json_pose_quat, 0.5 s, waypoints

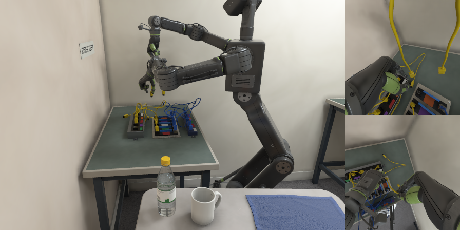R 538 -58 369, -48 31 -82, 70 -43 -58, 0, tips 15 40 125, 24 49 125, 6 52 125, -10 43 56, -22 42 51. L 559 16 189, -7 -25 -97, -97 25 1, 16, tips 15 -25 124, 15 -68 125, 6 -43 74, -10 -40 66, -22 -40 59. Base. Camera 13 1293 553, 28 -89 -35, -95 -30 -1
{"right": {"position": [0.538, -0.058, 0.369], "rotation": [0.267, -0.833, -0.464, 0.142], "gripper": 0.000, "thumb": [0.015, 0.040, 0.125], "index": [0.024, 0.049, 0.125], "middle": [0.006, 0.052, 0.125], "ring": [-0.010, 0.043, 0.056], "little": [-0.022, 0.042, 0.051]}, "left": {"position": [0.559, 0.016, 0.189], "rotation": [0.105, 0.608, -0.783, 0.077], "gripper": 0.016, "thumb": [0.015, -0.025, 0.124], "index": [0.015, -0.068, 0.125], "middle": [0.006, -0.043, 0.074], "ring": [-0.010, -0.040, 0.066], "little": [-0.022, -0.040, 0.059]}, "base": [0.000, 0.000, 0.000]}

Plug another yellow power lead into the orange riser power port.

{"right": {"position": [0.538, -0.059, 0.369], "thumb": [0.016, 0.055, 0.120], "index": [0.022, 0.044, 0.123], "middle": [0.006, 0.047, 0.123], "little": [-0.021, 0.042, 0.051]}, "left": {"position": [0.559, -0.013, 0.183], "rotation": [0.105, 0.603, -0.788, 0.071], "middle": [0.006, -0.043, 0.073], "little": [-0.021, -0.040, 0.060]}}
